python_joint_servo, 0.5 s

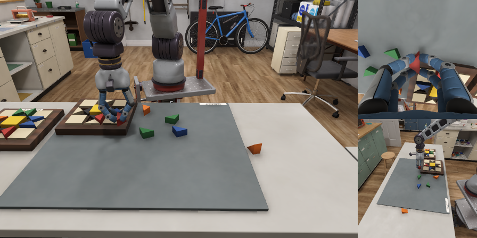R joints 30 23 107 0 50 64, 754 -259 95, 0 0 -100, -7 -100 -1, 6, tips 19 -11 146, 18 11 146, -18 11 146, -18 -11 146. Torso joints 345. Camera 1404 -242 443, -83 22 -50, 26 97 0
arm.servo_j([0.524, 0.409, 1.861, 0.008, 0.871, 1.111])
arm.gripper.move(0.006)
arm.move_thumb(0.019, -0.011, 0.146)
arm.move_index(0.018, 0.011, 0.146)
arm.move_middle(-0.018, 0.011, 0.146)
arm.move_ring(-0.018, -0.011, 0.146)
torso.move(0.345)

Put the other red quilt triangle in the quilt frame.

arm.servo_j([0.771, 0.389, 1.904, 0.001, 0.847, 1.047])
arm.gripper.move(0.000)
arm.move_thumb(0.018, -0.003, 0.143)
arm.move_index(0.018, 0.000, 0.141)
arm.move_middle(-0.018, 0.001, 0.141)
arm.move_ring(-0.018, 0.001, 0.141)
